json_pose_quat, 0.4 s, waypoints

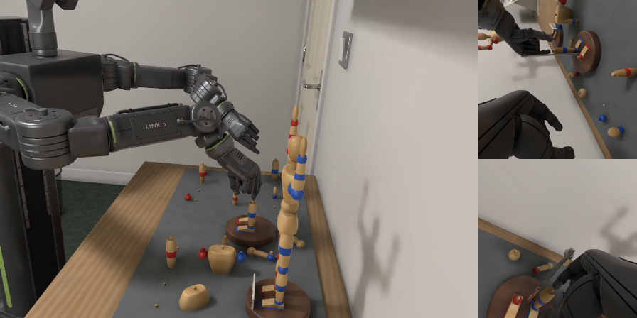R 659 -73 127, 1 18 -98, 100 0 0, 16, tips 12 19 105, 13 60 106, 6 37 62, -9 34 54, -18 33 49. L 614 133 158, 62 41 -67, -55 83 0, 13, tips 13 -22 104, 13 -58 106, 5 -37 63, -8 -34 55, -18 -33 50. Base. Camera 892 -852 538, -29 88 -38, 94 33 6
{"right": {"position": [0.659, -0.073, 0.127], "rotation": [0.061, -0.705, -0.704, -0.065], "gripper": 0.016, "thumb": [0.012, 0.019, 0.105], "index": [0.013, 0.060, 0.106], "middle": [0.006, 0.037, 0.062], "ring": [-0.009, 0.034, 0.054], "little": [-0.018, 0.033, 0.049]}, "left": {"position": [0.614, 0.133, 0.158], "rotation": [0.388, -0.264, 0.875, 0.117], "gripper": 0.013, "thumb": [0.013, -0.022, 0.104], "index": [0.013, -0.058, 0.106], "middle": [0.005, -0.037, 0.063], "ring": [-0.008, -0.034, 0.055], "little": [-0.018, -0.033, 0.050]}, "base": [0.000, 0.000, 0.000]}

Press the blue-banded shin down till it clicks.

{"right": {"position": [0.657, -0.074, 0.123], "rotation": [0.060, -0.705, -0.704, -0.062], "thumb": [0.013, 0.019, 0.105], "index": [0.013, 0.059, 0.106], "ring": [-0.009, 0.034, 0.055]}, "left": {"rotation": [0.388, -0.264, 0.875, 0.118], "middle": [0.005, -0.037, 0.062], "little": [-0.018, -0.033, 0.049]}}
